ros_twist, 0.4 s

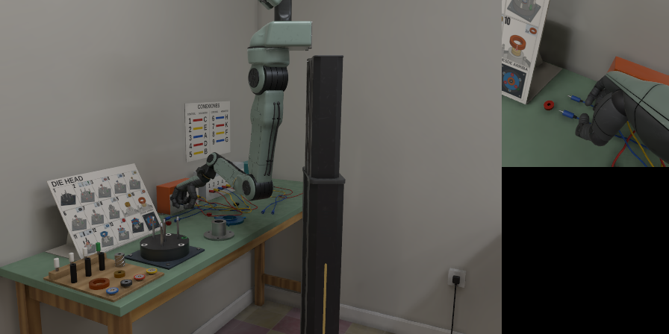R 449 -323 47, 17 30 -94, 87 -50 0, 10, tips 22 35 129, 24 77 131, 7 52 90, -13 48 79. Base. Camera 132 1633 586, 1 -98 -18, -100 -1 0

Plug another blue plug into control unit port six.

twist: {linear: {x: 0.000, y: 0.004, z: 0.000}, angular: {x: 0.00, y: 0.00, z: -0.07}}
gripper: {position: 0.010}
thumb: {thumb_x: 0.000, thumb_y: 0.000, thumb_z: 0.000}
index: {index_x: 0.000, index_y: 0.000, index_z: 0.000}
middle: {middle_x: 0.000, middle_y: 0.000, middle_z: 0.000}
ring: {ring_x: 0.000, ring_y: 0.000, ring_z: 0.000}
cmd_vel: {linear: {x: 0.000, y: 0.000}, angular: {z: 0.000}}
